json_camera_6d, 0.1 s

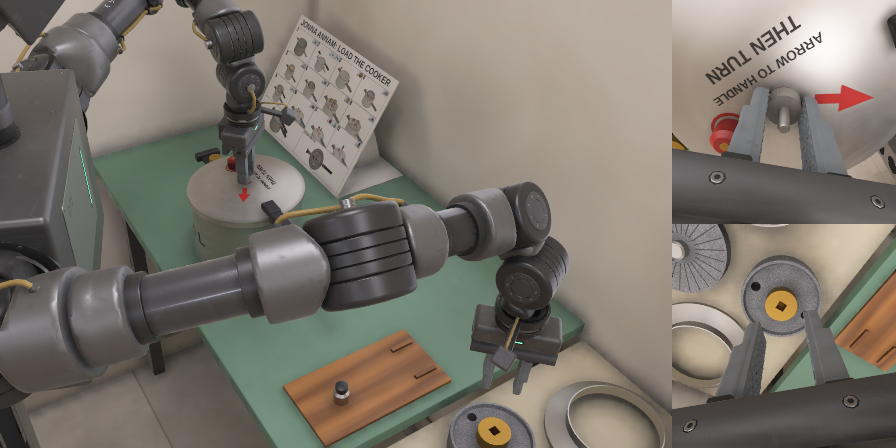R 234 221 1006, -3 78 62, -98 -16 15, 32. L -177 -100 1408, -3 78 63, -24 60 -76, 25. Base. Camera 988, 3 -78 -62
{"right": {"position": [0.234, 0.221, 1.006], "rotation": [-0.219, 0.600, -0.769, -0.975, -0.162, 0.152], "gripper": 0.032}, "left": {"position": [-0.177, -0.100, 1.408], "rotation": [0.970, 0.178, -0.167, -0.241, 0.601, -0.762], "gripper": 0.025}, "base": [0.000, 0.000, 0.000]}

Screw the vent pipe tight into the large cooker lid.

{"right": {"position": [0.234, 0.221, 1.006], "rotation": [-0.219, 0.600, -0.769, -0.975, -0.162, 0.152], "gripper": 0.032}, "left": {"position": [-0.177, -0.100, 1.408], "rotation": [0.737, 0.441, -0.512, -0.675, 0.444, -0.590], "gripper": 0.019}, "base": [0.000, 0.000, 0.000]}
